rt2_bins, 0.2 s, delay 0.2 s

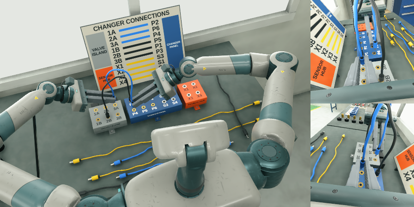R 550 16 97, 1 87 -49, 100 -2 -1, 13. L 604 103 98, -1 -87 -49, -100 1 0, 13. Base. Camera -184 138 1053, 58 -16 -80, -32 -95 -4

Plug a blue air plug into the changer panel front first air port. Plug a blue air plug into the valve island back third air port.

0 130 127 121 131 128 128 254 130 129 121 125 129 128 254 128 128 128
